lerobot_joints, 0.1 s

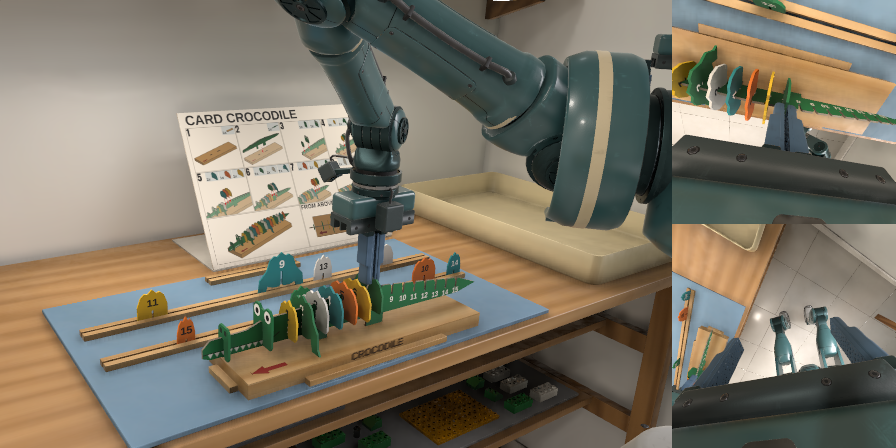R joints 118 7 -90 81 -63 97 -104, 415 39 329, 0 0 -100, 0 -100 0, 110. L joints 35 129 -67 135 98 -52 59, 190 459 110, 1 1 -100, 75 -66 0, 2. Torso joints 372. Base. Camera -684 311 469, 93 21 -31, 24 -97 4
{"right_j1.pos": 117.8, "right_j2.pos": 6.6, "right_j3.pos": -90.3, "right_j4.pos": 80.7, "right_j5.pos": -63.0, "right_j6.pos": 97.0, "right_j7.pos": -104.2, "right_grip.pos": 100, "left_j1.pos": 35.4, "left_j2.pos": 129.5, "left_j3.pos": -66.8, "left_j4.pos": 135.4, "left_j5.pos": 97.8, "left_j6.pos": -51.8, "left_j7.pos": 59.3, "left_grip.pos": 2, "t1.pos": 372.0, "forward.pos": 0.0, "left.pos": 0.0, "turn_left.pos": 0.0}

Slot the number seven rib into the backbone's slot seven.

{"right_j1.pos": 117.8, "right_j2.pos": 6.6, "right_j3.pos": -90.3, "right_j4.pos": 80.7, "right_j5.pos": -63.0, "right_j6.pos": 97.0, "right_j7.pos": -104.2, "right_grip.pos": 100, "left_j1.pos": 34.9, "left_j2.pos": 128.7, "left_j3.pos": -67.5, "left_j4.pos": 135.3, "left_j5.pos": 96.4, "left_j6.pos": -50.8, "left_j7.pos": 60.2, "left_grip.pos": 0, "t1.pos": 372.0, "forward.pos": 0.0, "left.pos": 0.0, "turn_left.pos": 0.0}
